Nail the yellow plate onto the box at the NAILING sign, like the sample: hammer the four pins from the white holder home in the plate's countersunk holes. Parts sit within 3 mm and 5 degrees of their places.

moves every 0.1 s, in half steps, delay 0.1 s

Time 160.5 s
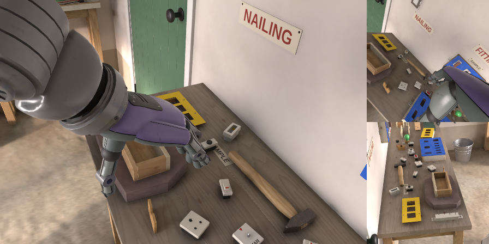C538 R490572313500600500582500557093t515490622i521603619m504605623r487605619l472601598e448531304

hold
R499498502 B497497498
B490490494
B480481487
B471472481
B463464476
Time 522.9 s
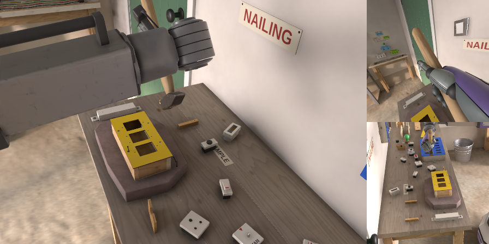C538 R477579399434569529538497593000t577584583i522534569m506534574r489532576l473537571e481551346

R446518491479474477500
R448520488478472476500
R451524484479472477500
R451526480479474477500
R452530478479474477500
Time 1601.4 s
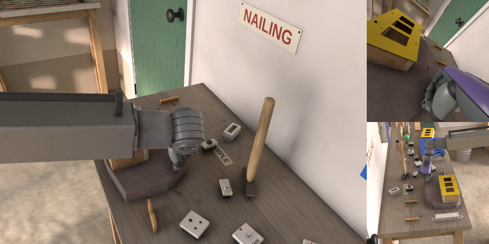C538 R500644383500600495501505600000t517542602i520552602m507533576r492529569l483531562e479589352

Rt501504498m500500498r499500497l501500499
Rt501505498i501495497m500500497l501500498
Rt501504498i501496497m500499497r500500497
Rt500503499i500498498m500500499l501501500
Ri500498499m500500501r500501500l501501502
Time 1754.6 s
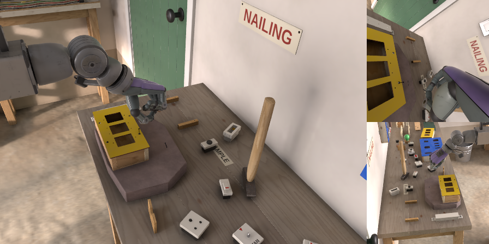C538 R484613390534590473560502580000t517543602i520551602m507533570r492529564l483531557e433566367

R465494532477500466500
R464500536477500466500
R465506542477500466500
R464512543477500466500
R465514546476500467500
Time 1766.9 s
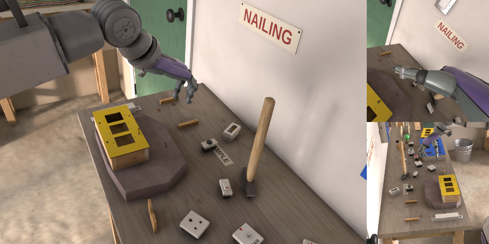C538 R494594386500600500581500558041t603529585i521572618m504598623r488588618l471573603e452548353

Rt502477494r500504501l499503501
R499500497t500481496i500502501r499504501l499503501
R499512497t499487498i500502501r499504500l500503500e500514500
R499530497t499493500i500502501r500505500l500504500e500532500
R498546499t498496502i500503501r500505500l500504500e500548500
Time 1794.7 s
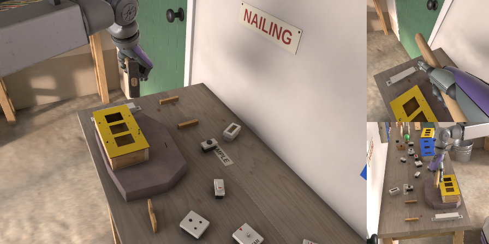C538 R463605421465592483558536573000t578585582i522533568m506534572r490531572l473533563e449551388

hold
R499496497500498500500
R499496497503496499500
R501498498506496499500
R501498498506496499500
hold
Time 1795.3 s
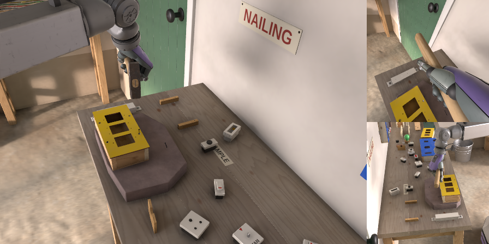C538 R463606421465592485556534575000t578585582i522533568m506534572r490531572l473533563e450552387

R499518497
R499634497
R499718497l500500498
R499570497
R499344497
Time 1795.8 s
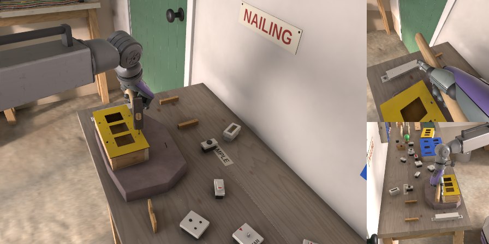C538 R463633421464592485555534576000t578584582i522533568m506534572r490531572l473532562e450572387

R497298493r499499495
R496426495498500499500l500500498
R502620501
R502718501
R501570496
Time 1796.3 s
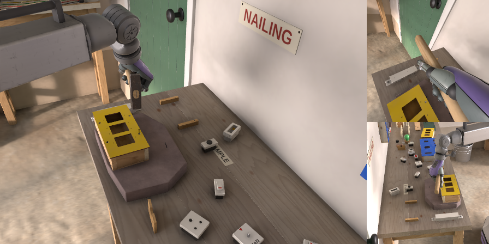C538 R463622421465592485556534576000t578585582i522533568m506534572r489531571l473532561e450560387

R501344496l500500498
R497300493
R496426495
R500622500
R503718499
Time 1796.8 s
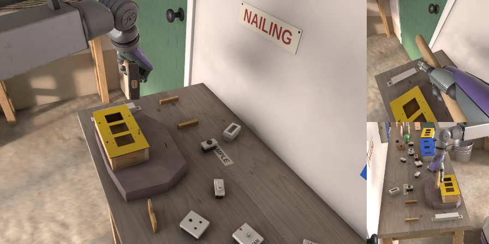C538 R462609421465593486556533576000t578585582i522533568m506534572r489531571l474531561e450553386

R501568498l500500498
R499344497
R496296495r500500495
R497422493
R503620499
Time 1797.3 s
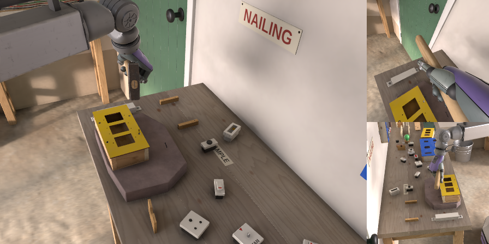C538 R462606421465593486556533576000t578585582i522533568m506534572r489531570l474531560e450554386

R503718499
R499570497
R499344497
R497296493
R496400495
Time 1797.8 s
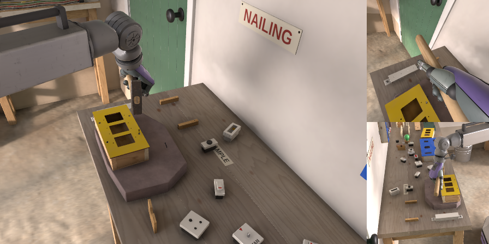C538 R463611421465593486556533576000t578585582i522533568m506534572r488532570l474531560e450562387

R500482500r500500496
hold
hold
hold
hold
R500494500501498498500
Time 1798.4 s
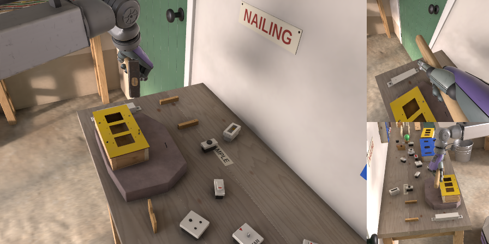C538 R463606421465592486556533576000t578585582i522533568m506534572r488532569l474531560e450552387

R501496503505498496500
R502496504506496494500
R502498504505496496500
R502498501502498497500
R500520500
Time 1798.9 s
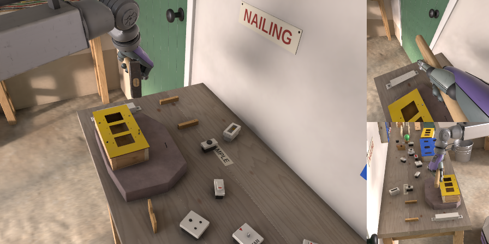C538 R463606423467594489554529579000t578585582i522533568m506534572r488532569l474531560e450553386

R499632497
R499716497
R499570497
R499348497
R498298496m500500495r500500495
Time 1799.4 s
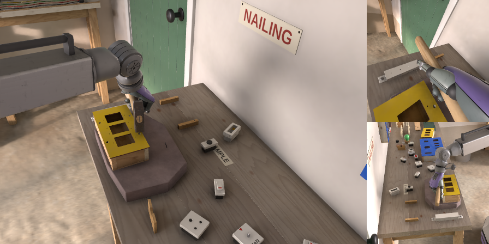C538 R463631423466593488554529579000t578585582i522533568m506534572r488532569l474531560e450574386

R497426493
R501620498
R501716498l500500498
R499566497
R499344497
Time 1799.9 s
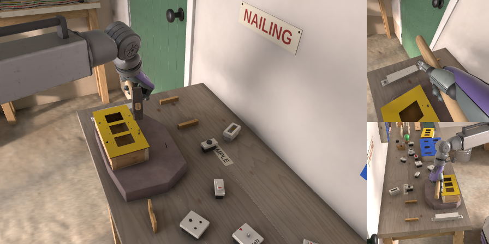C538 R463629423467594489554529579000t578585582i522533568m506534571r488532569l474531560e450573386

R499298494
R496424495
R500620500
R500718500
R499570497
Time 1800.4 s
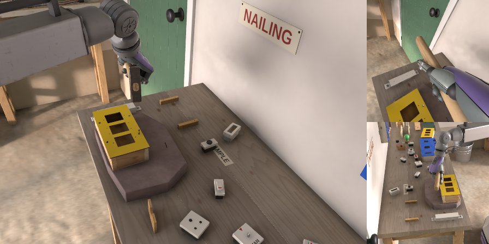C538 R463615423468594489555528579000t578585582i522533568m506533571r488532568l474530559e450561386

R501348496
R497298493
R497424493
R500618500
R503716499
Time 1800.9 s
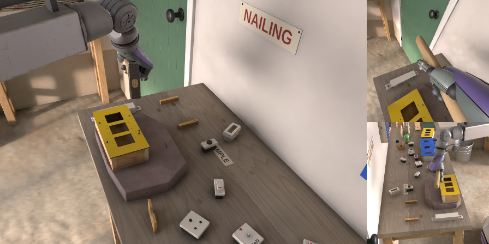C538 R463607422468594489555528579000t578585582i522533568m506533571r488532568l474530559e449554386

R499568497
R501348496
R497302493
R496400495
hold
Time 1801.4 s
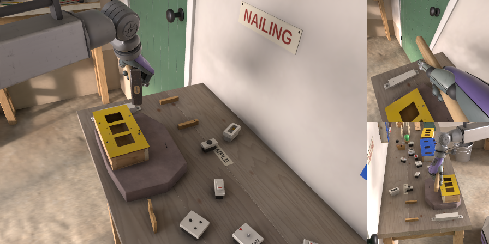C538 R463608423468594490555527579000t578585582i522533568m506533571r488532568l474530559e449555385

hold
hold
hold
hold
R499494497501500498500
R499496497505498496500
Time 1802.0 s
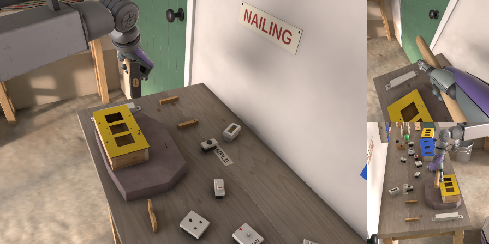C538 R463606423467594489554528579000t578585582i522533568m506533571r488532568l474531559e449553386

R502496497508498496500
R502496497505498496500
R499496497502498497500
R498518499
R498634499
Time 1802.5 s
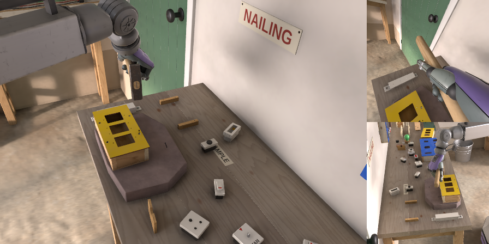C538 R464606423469595493554523581000t578585582i522533568m506533571r488532568l474531559e449554383

R501718498
R499568497500500500500
R501342496
R497300493m499500495r500500496
R496426495
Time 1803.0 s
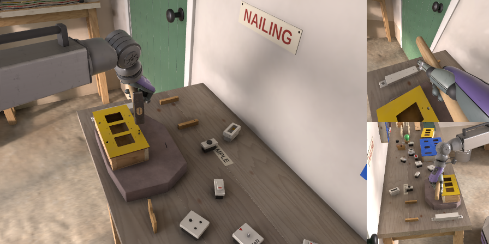C538 R464618423469595494553522582000t578585582i522534568m506534571r488532568l474530559e449564383

R500622500l500500498
R502720501m500500495
R499570497
R499346497
R497298493r500500496
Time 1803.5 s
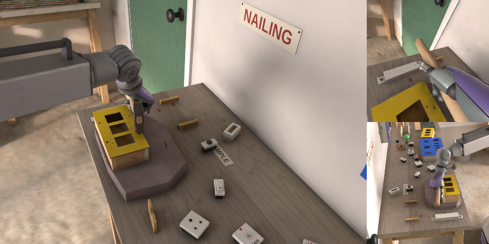C538 R464632423469595493553523581000t578585582i522534568m505533571r489531567l474530558e449576384

R497424493
R500622500l499500498
R502718501
R499570497
R501346496l500500498
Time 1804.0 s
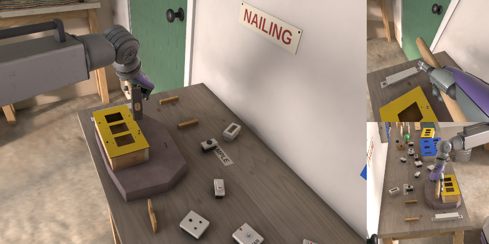C538 R463629423469595494553523581000t578585582i522534568m505533571r489531567l473530557e449573384

R497300493
R496426495
R500622500l500500498
R503718499
R501570496
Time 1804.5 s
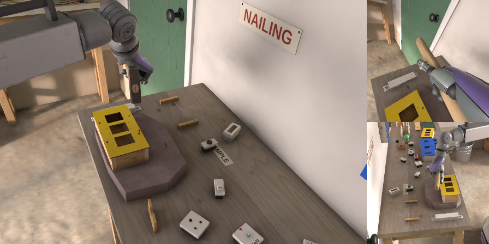C538 R463615423470595494554522581000t578585582i522534568m505533570r489531567l473529556e449562383

R501346496l500500498
R499296494r500500496
R496426495
R500622500l500500498
R500718500
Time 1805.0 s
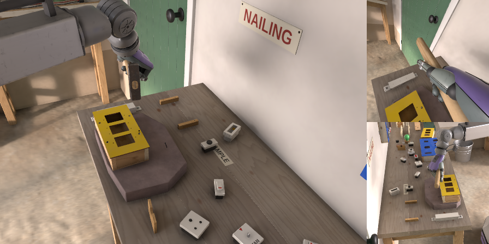C538 R463608423470595494554522581000t578585581i522534568m505533571r489531567l473528555e449556383

R499570497
R501342496l500500498
R497298493
R497402493
Rl500500498
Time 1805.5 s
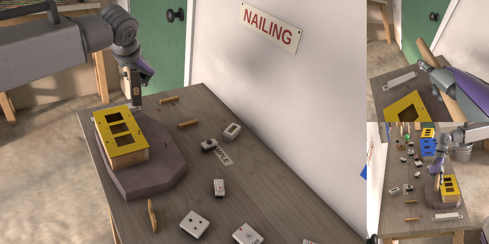C538 R464608423470595494554522582000t578585581i522534568m505533571r489531567l473528553e449556383

hold
R499494497
hold
Rl500500498
hold
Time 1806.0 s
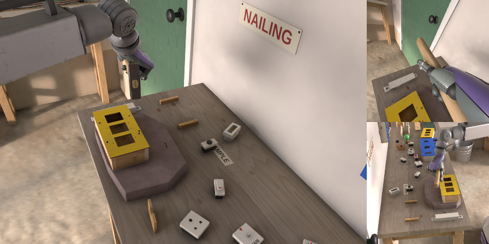C538 R464606423469595494554522581000t578585581i522534568m505533571r489531567l473527552e449555383

hold
R500498500501498498500
R501500503504496498500l500500498
R501500503
R502520501
R501634498
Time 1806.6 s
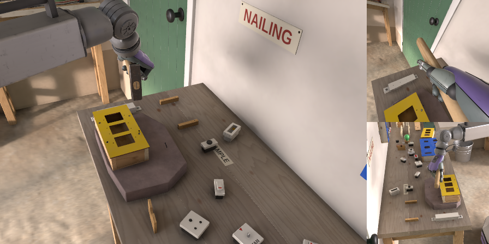C538 R464607424470595496552520583000t578585581i522534568m505533571r489531567l473527550e449556383

R499718497l500501498
R499572497
R499346497499500497500
R497298493m500500495r500500496
R496420495
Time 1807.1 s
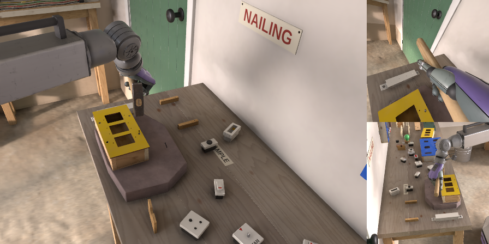C538 R464612424471595496552519583000t578585581i522534569m505533571r489531567l473527550e449566383

R500622500
R503720499
R499568497
R501346496
R497298493r500500496
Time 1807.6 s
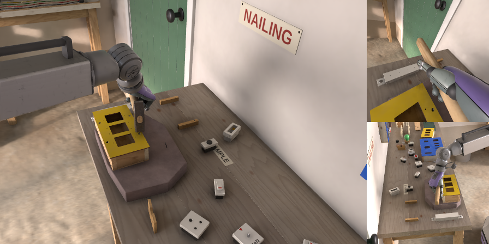C538 R464626424470595496552520583000t578585581i522534569m505533571r489530566l473527550e450577384

R497422493
R500622500m500500495
R502720501
R501568498
R499346497
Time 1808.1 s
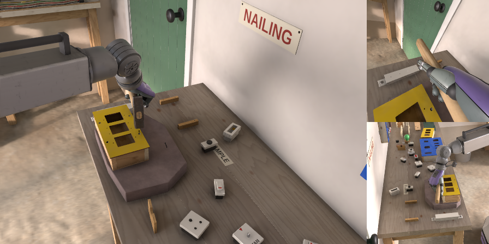C538 R464635424470595495552521583000t578585581i522534568m505533570r489530565l473527550e449575383

R497298493
R496422495
R501622498r500500496
R503720499
R499570497
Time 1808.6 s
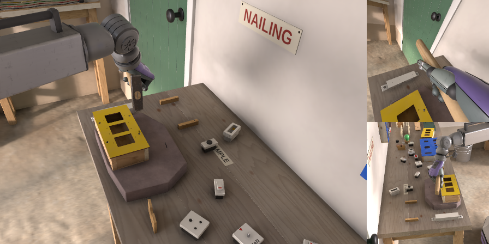C538 R464623424470595495552520583000t578585581i522534568m505532570r489530565l473527550e449563383

R499346497
R497296493
R497422493
R502622501
R502720501
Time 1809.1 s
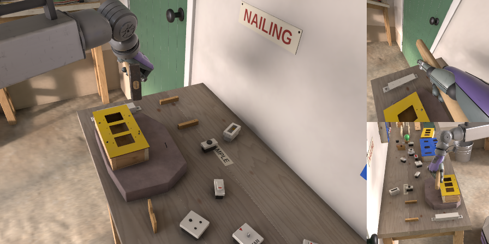C538 R464610424471596496552520583000t578585581i522534568m505532570r488530565l473527550e449557383

R499572497
R501346496
R497298493
R496400495
hold
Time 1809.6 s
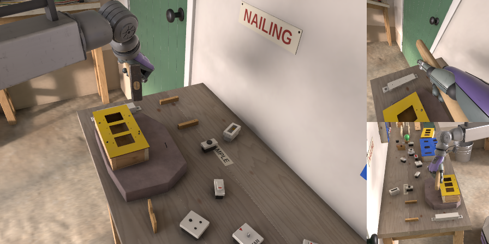C538 R464607424471596496552519583000t578585581i522534568m505532570r488530565l473527550e449557383

hold
hold
hold
hold
R501498498
R500500500
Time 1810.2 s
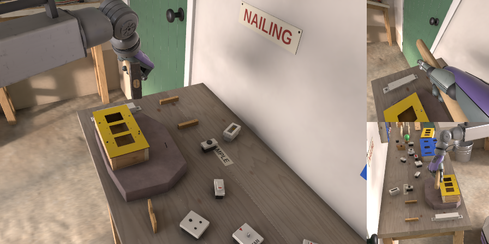C538 R464607424470595496552520583000t578585581i522534568m505532570r488530565l473527550e449556383

R502502501499502497500
R500502500
R501502498
R501520498
R501632498
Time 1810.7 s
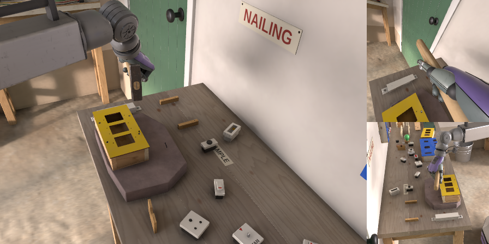C538 R464609425471596497553519583000t578585581i522534568m505532570r488530565l473527550e449557383

R499716497
R499570497
R499348497
R497298493499500497500m500500495r500500496
R494422494
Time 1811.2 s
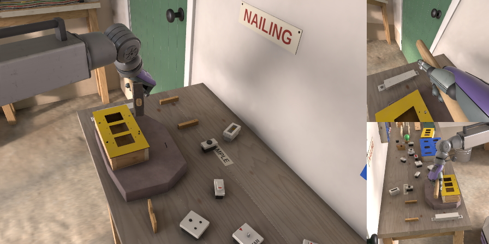C538 R465614425471596497553519583000t578585581i522534569m505533570r488530565l473527550e449567383

R500620500
R503718499
R502572497
R501344496
R496296495r500500496
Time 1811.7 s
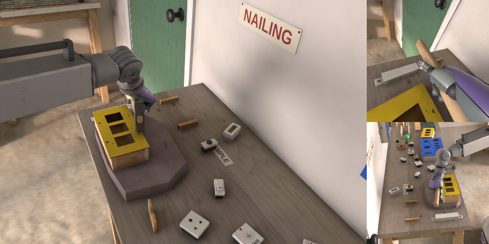C538 R465628425471596496553520583000t578586581i522534569m505532570r488530565l473527550e450578384

R496422495
R500622500m500500495
R503720499
R499570497
R501346496
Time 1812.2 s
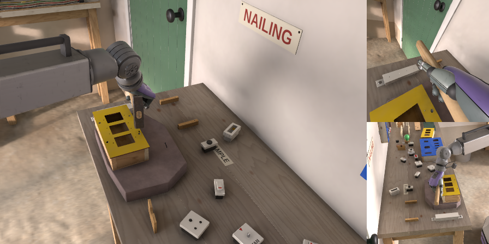C538 R464636425471595495552520583000t578585581i522534568m505532569r488529564l473527550e449576384

R497296493
R496422495
R500622500
R503722499
R501572496
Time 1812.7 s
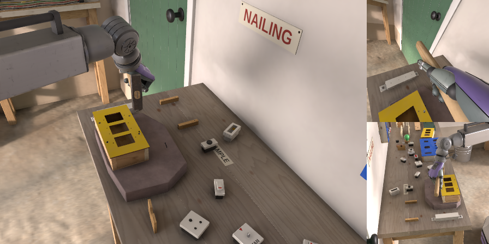C538 R464625425471596496553520583000t578585581i522534568m505532569r488529564l473527550e449564384

R499344497
R496298495r501500495
R496422495
R501622498
R503720499
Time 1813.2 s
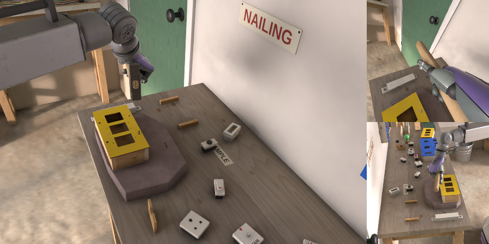C538 R464612424472596496553519583000t578585581i522534568m505532569r489529563l473527550e449558383

R501570498
R499344497r500500496
R497298493
R496402492
hold
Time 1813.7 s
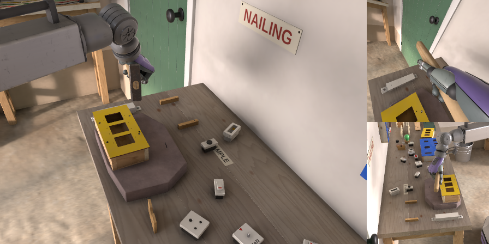C538 R464609424472596496553519583000t578586581i522534569m505532569r489529563l473527550e449558383

hold
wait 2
R499494497
hold
hold
R499506497
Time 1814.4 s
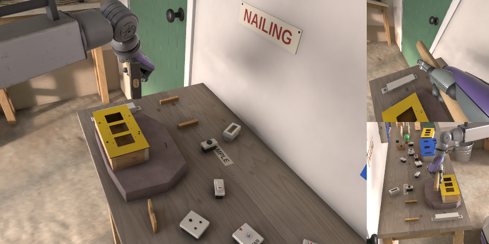C538 R464609424471596496553519583000t578585581i522534569m505532569r489529563l473527550e449557383

R499518497501500498500
R501540498503500499500
R501554498506500499500
R500564500506498499500
R499564497507498497500
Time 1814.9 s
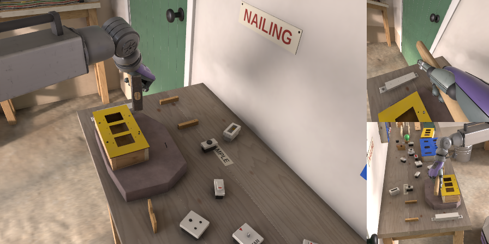C538 R464618425471596499553517583000t578586581i522534569m505532569r489529563l473527550e449564382

R499548497
R499530497503500499500
R499510497
hold
hold
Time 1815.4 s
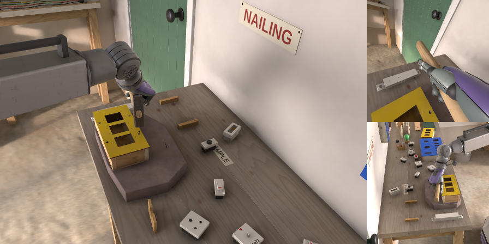C538 R464628425471596503552513585000t578586581i522534569m505532569r489529563l473527550e449575381

hold
Rr500500497l500500499
Ri500500497m500500496
Rm500500497
Rr501500498
hold
Ri499499497m500500497
hold
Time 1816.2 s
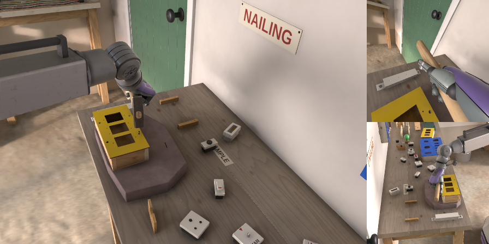C538 R464628425471596503552513584000t578586581i522534569m505532570r489529564l473527549e449575381

hold
hold
Ri500500497m500500497
Rr500500498
Ri500500498
hold
Rm500500497
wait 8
Rt492506499i500500499m500500502r500500502l501500501
hold
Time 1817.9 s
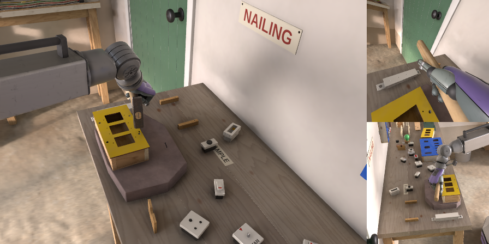C538 R464628425471596503552513584000t578586581i522534570m506532571r489529565l473527549e449575381

hold
Rt493505500i500499497m500500502r500500502l501500501
hold
Rt496503500i500499498m500500502r500500502l501500501
Rm500500502r500500502l501500501
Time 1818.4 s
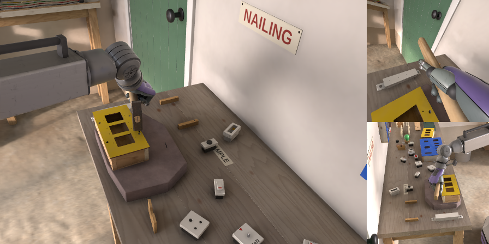C538 R464628425471596503552513584000t576587580i522534572m506532575r489530570l475527550e449575381

hold
hold
hold
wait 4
Rt488509499i499501501m500501501r500501502l498500503
Rr500501501
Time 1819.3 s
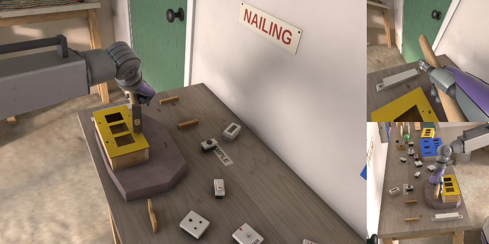C538 R464628425471596503552513584000t577587580i522534573m506532577r489530573l476527551e449575381

Ri499501500m500501499r500501500
Rl499501502
Ri500500498m500500498r500500498
Rm500500498
Ri500499496m500499495r500499496l500500498
Rl500500497
hold
Ri500499496m500499495r500500496
Rl500500498
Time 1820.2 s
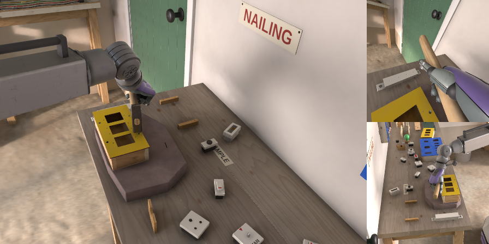C538 R464628425471596503552513584000t575588580i522535573m506533576r489531572l473528553e449575381

hold
Ri500500496r500500496
Rl500500498
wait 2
R501482498i500500496m500499495l500500498
R501466498
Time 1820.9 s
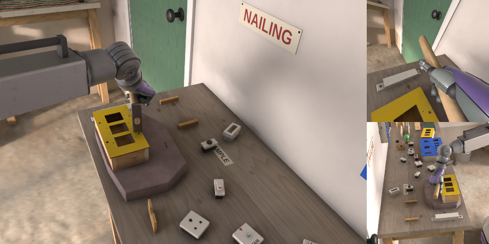C538 R464628425471596503552513584000t575588580i522535573m505532575r489531571l473527550e449575381

R499442497
R498428496r500500496l500501498
R498432499
R498450499
R499474497
